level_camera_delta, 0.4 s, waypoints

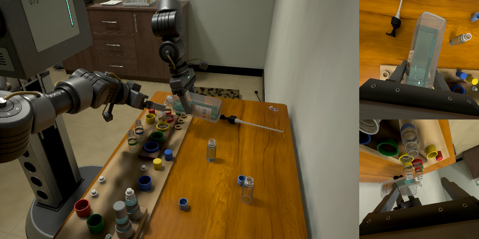R -111 449 793, 55 57 61, -75 0 67, 110. L 34 481 817, 30 94 -13, -40 0 -92, 59. Base. Camera 590, -1 55 84, 100 2 0

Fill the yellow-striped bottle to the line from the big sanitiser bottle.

R500500500 L500499500500500500494 B500500500
